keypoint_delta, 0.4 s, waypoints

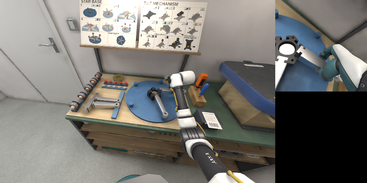R 271 494 559, -3 100 1, 10 -1 99, 25, tips 15 27 124, 24 67 125, 6 67 126, -10 43 55, -22 42 51. Base. Head -13 35. Camera 608, 2 67 74, 100 -2 0

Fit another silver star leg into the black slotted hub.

R491509501517500511514500482t504531488i498485496m500486494r500499500l500500500 B500500500
